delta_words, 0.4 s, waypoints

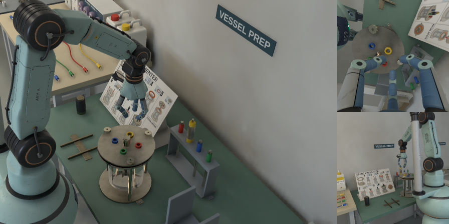R -49 936 1086, 0 100 1, 93 0 37, 36, tips 0 -26 146, 23 13 147, -22 13 147. Base. Camera 2036, 5 65 76, 100 -8 0

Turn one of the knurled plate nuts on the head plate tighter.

R left 28 down 6 ccw 50t500500501i500500500m500500500 B500500500
